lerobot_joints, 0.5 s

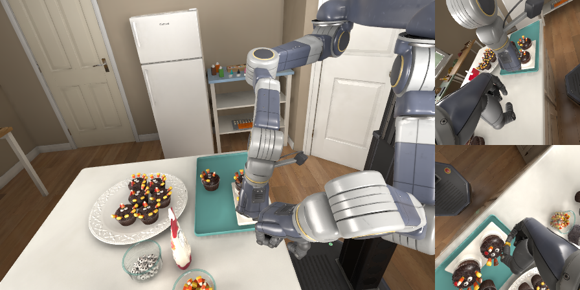R joints -32 83 -108 43 87 -75 -19, 428 165 76, 22 -66 -72, 0 74 -67, 0, tips 18 35 106, 19 53 108, 7 44 68, -10 41 60, -22 40 55. L joints 65 32 -28 99 60 -115 -63, 390 354 147, 1 0 -100, -58 81 0, 9, tips 18 -30 106, 18 -65 108, 7 -43 74, -10 -40 66, -22 -39 59. Torso joints 720. Base. Camera 495 651 575, 1 -86 -52, -99 5 -10
{"right_j1.pos": -32.3, "right_j2.pos": 83.1, "right_j3.pos": -107.5, "right_j4.pos": 43.4, "right_j5.pos": 86.6, "right_j6.pos": -74.9, "right_j7.pos": -19.2, "right_grip.pos": 0, "right_thumb_x.pos": 18.0, "right_thumb_y.pos": 35.1, "right_thumb_z.pos": 105.8, "right_index_x.pos": 18.8, "right_index_y.pos": 53.3, "right_index_z.pos": 108.4, "right_middle_x.pos": 6.7, "right_middle_y.pos": 43.9, "right_middle_z.pos": 67.8, "right_ring_x.pos": -10.2, "right_ring_y.pos": 41.0, "right_ring_z.pos": 60.4, "right_little_x.pos": -21.6, "right_little_y.pos": 40.0, "right_little_z.pos": 54.6, "left_j1.pos": 65.5, "left_j2.pos": 31.6, "left_j3.pos": -28.3, "left_j4.pos": 99.4, "left_j5.pos": 59.5, "left_j6.pos": -114.9, "left_j7.pos": -62.5, "left_grip.pos": 9, "left_thumb_x.pos": 17.7, "left_thumb_y.pos": -29.9, "left_thumb_z.pos": 106.5, "left_index_x.pos": 17.5, "left_index_y.pos": -64.6, "left_index_z.pos": 107.7, "left_middle_x.pos": 6.7, "left_middle_y.pos": -43.1, "left_middle_z.pos": 74.0, "left_ring_x.pos": -10.1, "left_ring_y.pos": -40.3, "left_ring_z.pos": 65.8, "left_little_x.pos": -21.5, "left_little_y.pos": -39.1, "left_little_z.pos": 59.4, "t1.pos": 719.9, "forward.pos": 0.0, "left.pos": 0.0, "turn_left.pos": 0.0}

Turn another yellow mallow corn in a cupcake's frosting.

{"right_j1.pos": -21.4, "right_j2.pos": 81.1, "right_j3.pos": -102.6, "right_j4.pos": 48.0, "right_j5.pos": 91.6, "right_j6.pos": -67.6, "right_j7.pos": -2.4, "right_grip.pos": 0, "right_thumb_x.pos": 18.5, "right_thumb_y.pos": 37.6, "right_thumb_z.pos": 104.5, "right_index_x.pos": 19.2, "right_index_y.pos": 50.9, "right_index_z.pos": 106.7, "right_middle_x.pos": 6.6, "right_middle_y.pos": 43.8, "right_middle_z.pos": 67.4, "right_ring_x.pos": -10.3, "right_ring_y.pos": 41.1, "right_ring_z.pos": 60.0, "right_little_x.pos": -21.3, "right_little_y.pos": 40.0, "right_little_z.pos": 54.2, "left_j1.pos": 65.5, "left_j2.pos": 31.6, "left_j3.pos": -28.3, "left_j4.pos": 99.5, "left_j5.pos": 59.6, "left_j6.pos": -115.0, "left_j7.pos": -62.5, "left_grip.pos": 10, "left_thumb_x.pos": 17.6, "left_thumb_y.pos": -30.1, "left_thumb_z.pos": 106.5, "left_index_x.pos": 17.4, "left_index_y.pos": -64.5, "left_index_z.pos": 107.6, "left_middle_x.pos": 6.7, "left_middle_y.pos": -43.3, "left_middle_z.pos": 73.6, "left_ring_x.pos": -10.1, "left_ring_y.pos": -40.2, "left_ring_z.pos": 65.8, "left_little_x.pos": -20.8, "left_little_y.pos": -38.7, "left_little_z.pos": 59.4, "t1.pos": 719.6, "forward.pos": 0.1, "left.pos": -0.1, "turn_left.pos": 0.0}
